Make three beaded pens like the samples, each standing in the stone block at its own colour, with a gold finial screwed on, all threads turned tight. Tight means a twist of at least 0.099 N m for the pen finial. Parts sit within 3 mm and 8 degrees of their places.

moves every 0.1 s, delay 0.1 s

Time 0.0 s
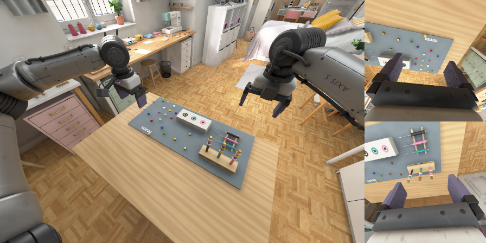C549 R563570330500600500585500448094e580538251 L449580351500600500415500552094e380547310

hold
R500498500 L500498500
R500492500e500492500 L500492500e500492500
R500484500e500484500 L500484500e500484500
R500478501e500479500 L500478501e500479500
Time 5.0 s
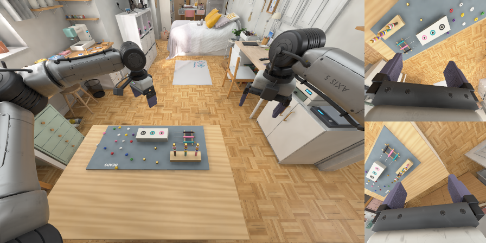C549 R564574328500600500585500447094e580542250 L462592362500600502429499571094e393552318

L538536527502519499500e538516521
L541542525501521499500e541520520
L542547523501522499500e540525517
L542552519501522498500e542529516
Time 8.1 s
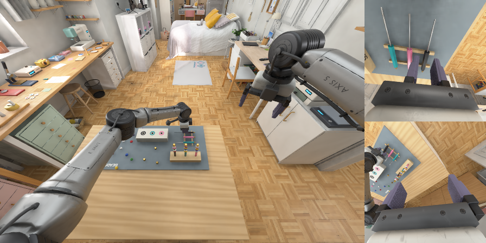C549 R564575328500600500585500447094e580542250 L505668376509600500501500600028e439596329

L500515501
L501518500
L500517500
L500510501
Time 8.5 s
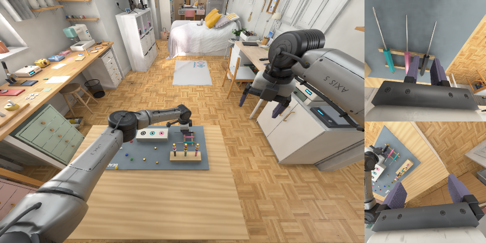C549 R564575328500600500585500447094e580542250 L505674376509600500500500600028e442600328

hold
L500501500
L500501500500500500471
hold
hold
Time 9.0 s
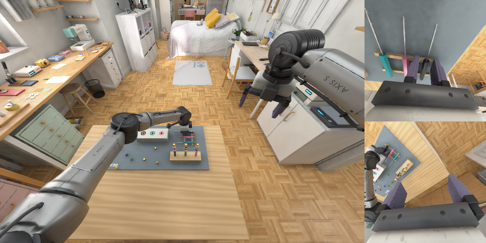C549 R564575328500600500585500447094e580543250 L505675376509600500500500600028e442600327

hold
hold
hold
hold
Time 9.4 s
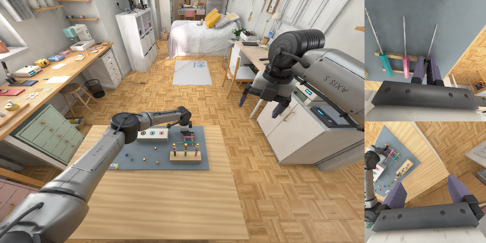C549 R564575328500600500585500447094e580542250 L505675376509600500500500600011e442600327

hold
L499494500500504500500
L498486500500509501500
L496483500500514501500
L493485499500517501500e490488503
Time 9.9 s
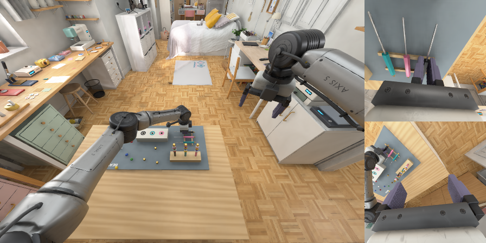C549 R564575328500600500585500447094e580542250 L504671376508600500509500600011e440598328

L489487498500518501500e487488503
L488488498500519502500e488491502
L487489498501519502500e489492503
L488491498501518502500
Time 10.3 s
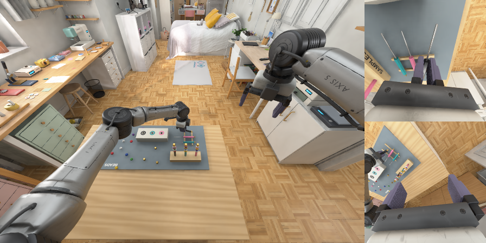C549 R563574328500600500585500447094e580542250 L500665376506600498536500593011e435593329

L486491498501518503500
L486491498502518503500
L485492498503518504500
L485492498503518504500
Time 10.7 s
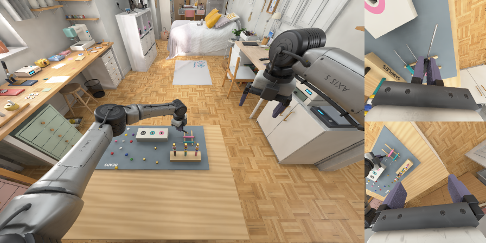C549 R564574328500600500585500447094e580542250 L494661375501600500560499580011e429590330

L485492499503518504500
L485493499504518504500
L484494499505517504500
L484493498505517504500e484488499
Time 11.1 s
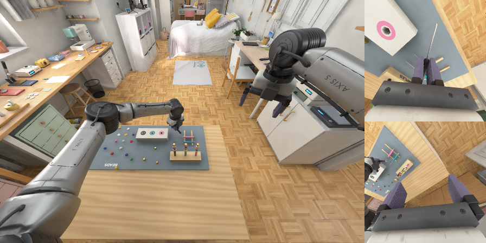C549 R564574328500600500585500447094e580542250 L487658374495600506580500560011e422587330

L484493499506517504500
L484493500507517503500
L484494499508517503500
L484494498508516503500
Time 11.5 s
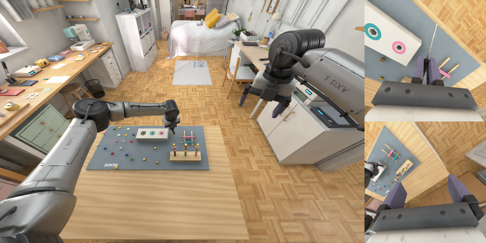C549 R564575328500600500585500447094e580542249 L480656374493598518593500538011e414583328

L484494499509516503500
L484494500510516502500
L484494499510515501500
L483494499511514501500
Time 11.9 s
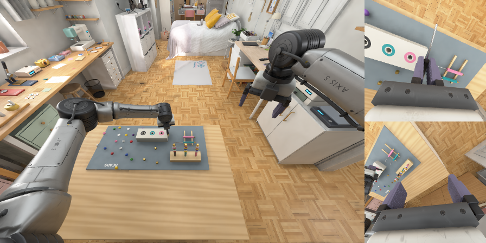C549 R564575328500600500585500447094e580542250 L473653373496594533599500514011e404581326

L483494500512514501500
L484494500512514500500
L484494499512514499500
L483494499513514498500
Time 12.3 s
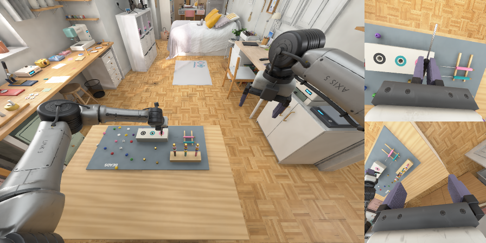C549 R564575328500600500585500447094e580542250 L466650373504587549600500492011e392580321

L483494499514513497500
L483494499514512497500
L483494499514511496500
L483495499515510495500
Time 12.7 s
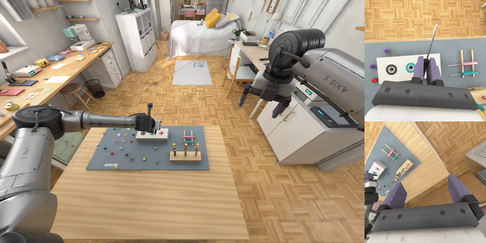C549 R564575328500600500585500447094e580542250 L459647372518574564596500473011e379581313

L482495498515509495500
L482495498516509494500
L482494499516508493500
L482495498516507493500
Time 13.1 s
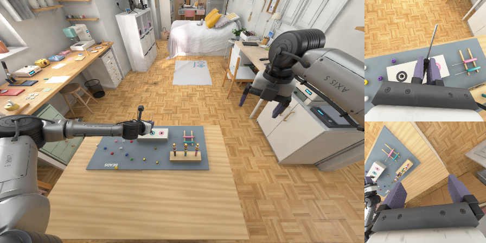C549 R564575328500600500585500447094e580542250 L451645372533556576592500460011e368583304

L481496498516506492500
L480497498516505492500
L480499498517504492500
L482500498517503491500
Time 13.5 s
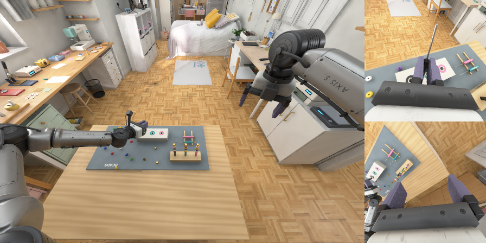C549 R564575328500600500585500447094e580542250 L442644371545532583588500453011e362583297

L487503498515502491500
L491505499512502493500
L496505500507501496500
L499503500503500498500
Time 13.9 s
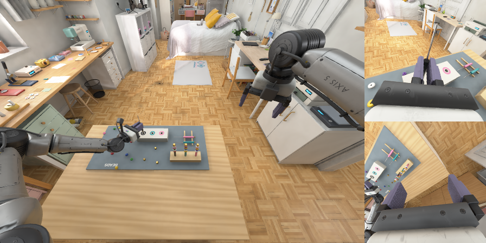C549 R564575328500600500585500447094e580542250 L437645370550510586586500450011e363586297

L501501500
hold
hold
hold
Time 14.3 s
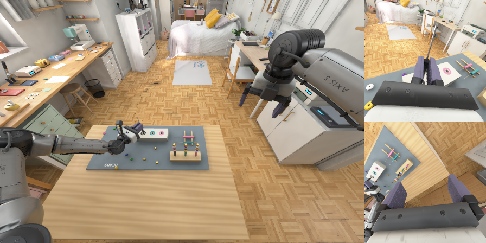C549 R564575328500600500585500447094e580542250 L437646370550508586586500450011e363586298

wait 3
L499506500
L498511500
L499514500
L499515500500500501500
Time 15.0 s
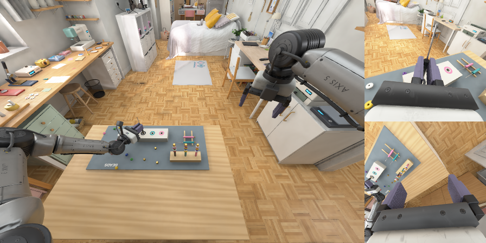C549 R564575328500600500585500447094e580542250 L436649370550508586586500450011e365588299

L500515500
L500515500
L500514500e508504508
L500513500500500500517e507503507
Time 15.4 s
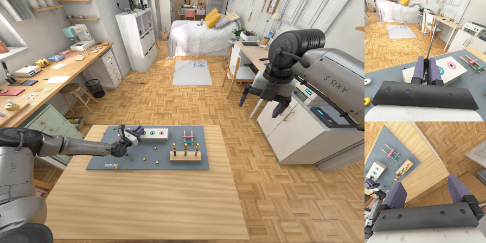C549 R564575328500600500585500447094e580543250 L436656370550509586586500450011e368590302

L500507500
L500503500
hold
hold
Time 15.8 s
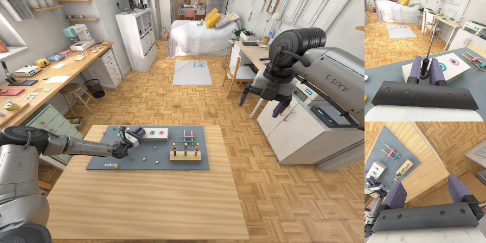C549 R564574328500600500585500447094e580542250 L436658370550509586586500450028e369591303

hold
hold
hold
hold
L495497491
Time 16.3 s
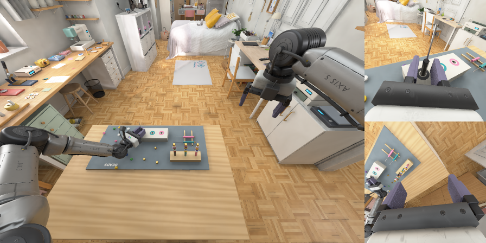C549 R564574328500600500585500447094e580542250 L436658370550509586586500450028e369591303

L491494482498499501500
L496496481492499504500
L506498486487499507500
L514500491485498509500
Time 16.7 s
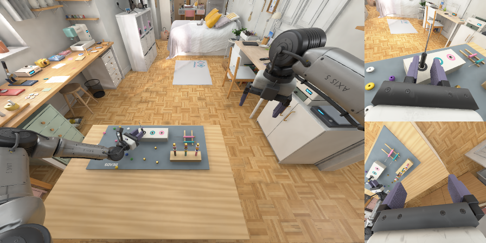C549 R564574328500600500585500447094e580542250 L435656363548521585587500451028e364587298

L518502493484497509500
L519503495483496508500
L519504496483495508500
L519504497483494508500
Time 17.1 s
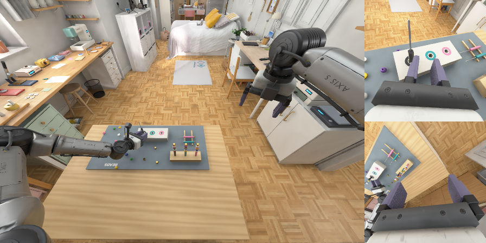C549 R564574328500600500585500447094e580542250 L443657361538547580590500457028e365586300

L519504497483493507500
L518504497484491507500
L517504497484490506500
L517504496484490505500e523497520
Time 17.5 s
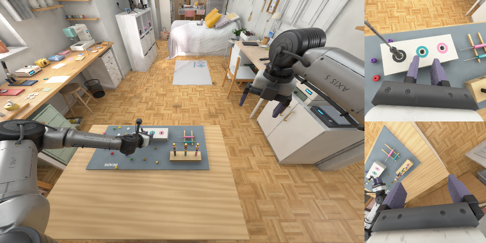C549 R564574328500600500585500447094e580542250 L451659359524568569595500468028e373586307

L516504497484489505500e524496520
L517503498485488504500e526496520
L517503497486487503500
L517503497486487502500
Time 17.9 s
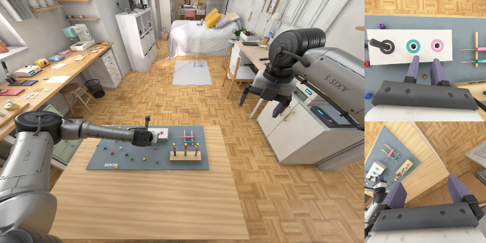C549 R564574328500600500585500447094e580542250 L459660358508583555599500485028e384584316

L516503498486486501500
L516502498487486500500
L517502497488485500500
L517503497488485499500
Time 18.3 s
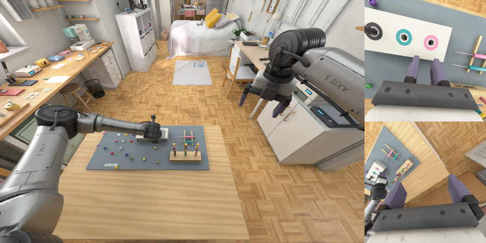C549 R564574328500600500585500447094e580542250 L466661357497592538600500507028e395585322

L517503498489485498500
L516502499490484498500
L517502498490484498500
L517502498491483497500
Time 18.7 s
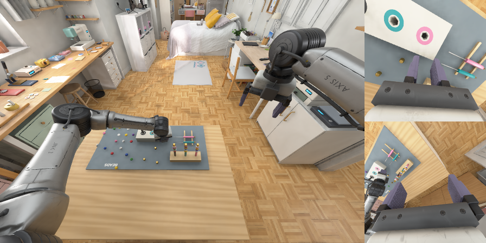C549 R564574328500600500585500447094e580542250 L473662356493597522595500531028e404586325

L517501499492483497500
L516502499493483497500
L517502499493483496500
L517502499494482496500
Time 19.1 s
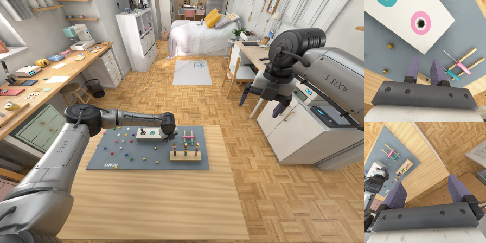C549 R564574328500600500585500447094e580542250 L481663356494599509584500554028e411589327

L517502499495482496500
L516502500496482496500e511502502
L516502500496482496500
L517501500497482496500
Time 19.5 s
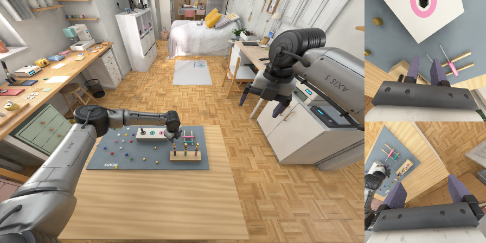C549 R564574328500600500585500447094e580542250 L488664356499600501566500575028e416590328

L516502500497482496500
L516502500498482496500
L516503501499481497500
L516503501499481498500
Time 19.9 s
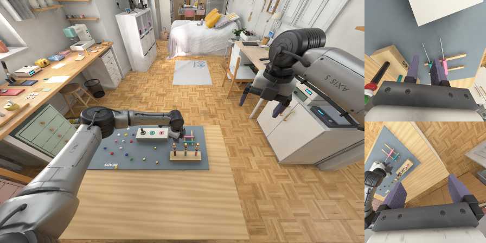C549 R564574328500600500585500447094e580542250 L495665356505600498542500591028e420593328

L516502501499481498500
L516502501500481498500
L515503501500482498500e512501501
L513505501500483499500
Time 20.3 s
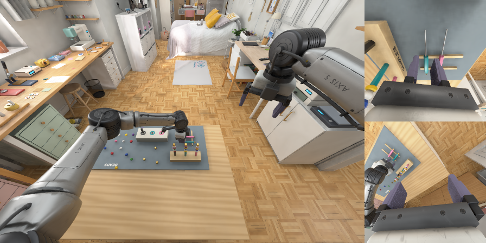C549 R564574328500600500585500447094e580542250 L502666356508600499515500599028e426595329

L511505501500485500500
L506503500500491500500
L502501500
hold
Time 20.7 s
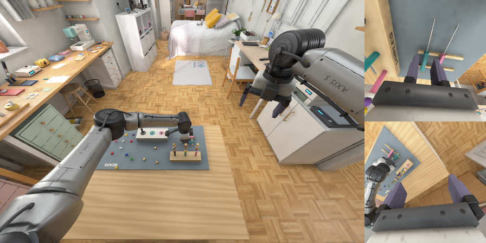C549 R564574328500600500585500447094e580542250 L505668356509600500500500600028e428596329

hold
hold
L500507500
L499514500
L499517500
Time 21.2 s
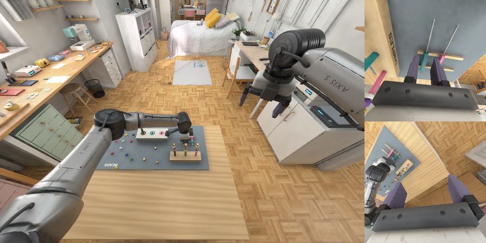C549 R564574328500600500585500447094e580542250 L505670357508600500500500600028e429598328

L500515500500499500500
L500510500
hold
hold
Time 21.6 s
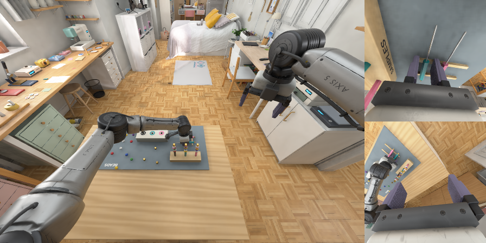C549 R564574328500600500585500447094e580542250 L505675357508600500499500600029e430600328

L500501500500500500471
hold
hold
hold
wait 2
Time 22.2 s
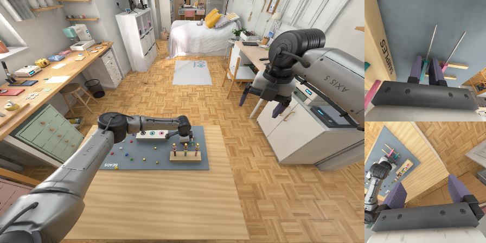C549 R564574328500600500585500447094e580542250 L505675357508600500499500600012e430600328

hold
hold
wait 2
L500494500500505500500
L499488500500510500500
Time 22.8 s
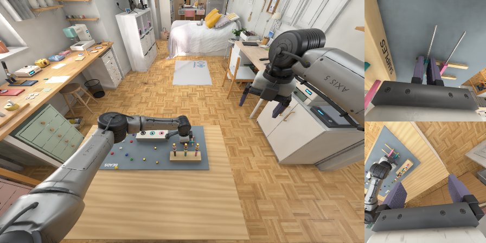C549 R564574328500600500585500447094e580542250 L505674356508600500502500600011e430599328

L497485501500514500500
L495486501500517501500
L493488501500518501500
L492489501501518502500e495490502
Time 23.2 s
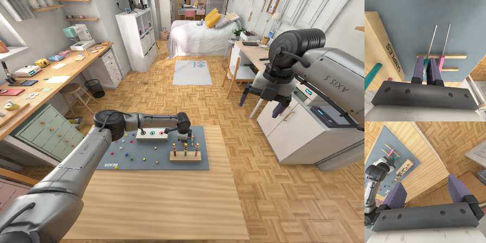C549 R564574328500600500585500447094e580542249 L503668357507600498526500597011e427596328

L491489501501519502500e495489502
L490490501501519503500
L489491502501518503500
L489492502502518503500
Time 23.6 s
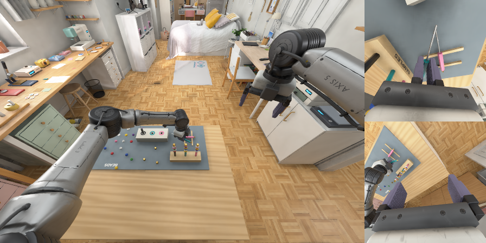C549 R564574328500600500585500447094e580542250 L498664358503600499552500585011e425592329

L489492502503518503500
L489492502503518504500
L488493502503518504500
L488493503504518504500
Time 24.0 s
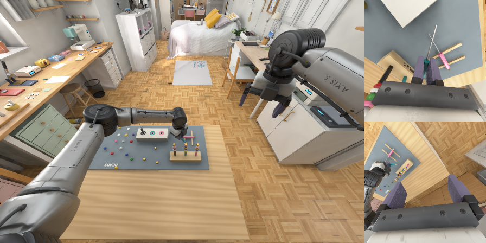C549 R564574328500600500585500447094e580542250 L493660358498600503573500568011e422590329

L487493503505517504500
L487493504506517504500e491490500
L487493504507517504500e491489500
L488493503507517504500
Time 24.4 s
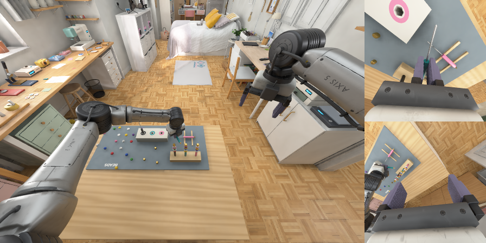C549 R564574328500600500585500447094e580542250 L488657360493599513589500546011e417586329

L487494503507517503500
L487494504508516503500
L487494504509515503500
L487494504510516502500
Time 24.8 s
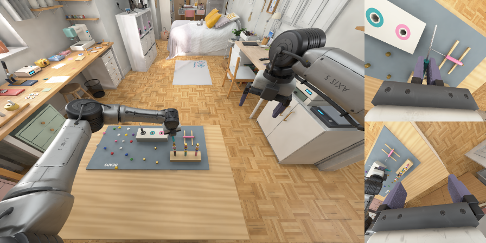C549 R564574328500600500585500447094e580542250 L482654361494596527597500523011e411583328

L487494504511516501500
L487493505511515501500
L487493505511514501500
L487494504512514500500
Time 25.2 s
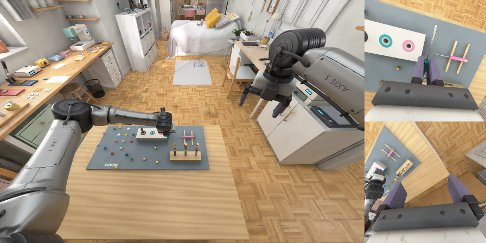C549 R564574328500600500585500447094e580542250 L477651364500590543600500500011e402581325

L487495504513513499500
L486495504513513498500
L486494504514512497500
L486494504514512497500
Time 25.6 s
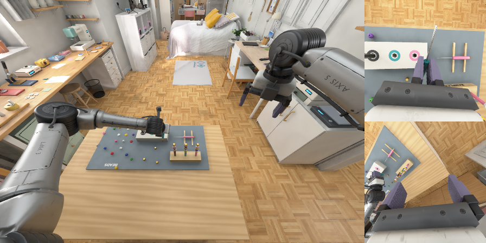C549 R564574328500600500585500447094e580542250 L471649365512580559598500480011e391582320

L487494504514511496500
L486494505515510495500
L486495504515510495500
L486495504516509494500
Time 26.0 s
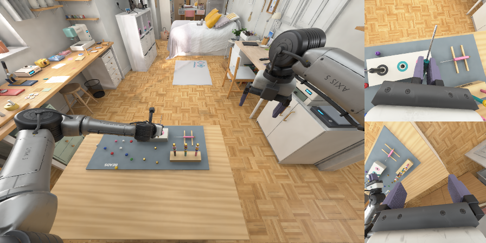C549 R564574328500600500585500447094e580542250 L465646367528564572593500464011e380583313

L485495504516508493500
L485496504516507493500
L484496505516506492500
L484497505516505492500
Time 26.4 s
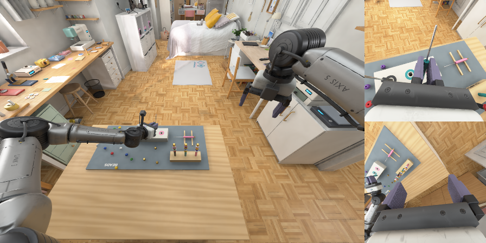C549 R564574328500600500585500447094e580542250 L458645369542541581589500455011e372586307

L484499504517504492500
L486502503517503491500
L490504502515502491500
L495504501512501493500
